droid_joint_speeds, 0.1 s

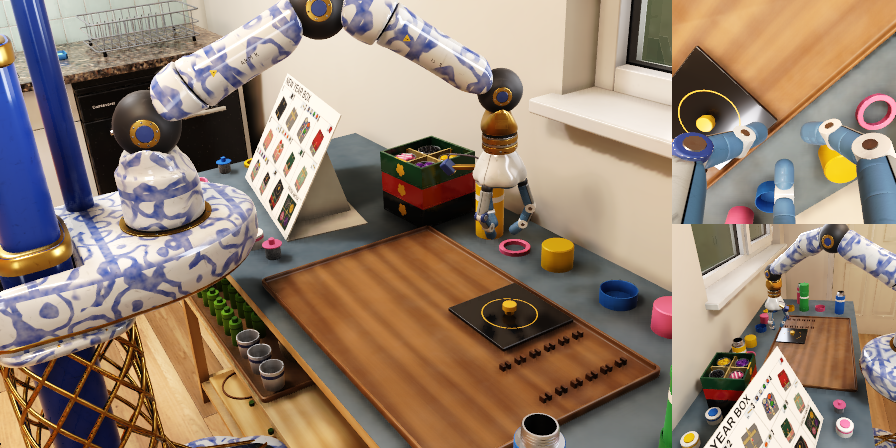R joints 19 57 -12 69 13 55 -49, 590 -255 126, 1 0 -100, 96 28 1, 33, tips 0 -25 146, 21 12 146, -21 12 146. Torso joints 555. Base. Camera -188 -1186 725, 39 81 -43, 88 -47 -8

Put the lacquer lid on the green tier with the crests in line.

[0.38, 0.16, 0.01, -0.06, -0.01, -0.07, -0.28, 0.75, 0.000, 0.000, 0.000, 0.000, 0.000, 0.000, 0.000, 0.000, 0.000, 0.000, 0.000, 0.000, 0.00]
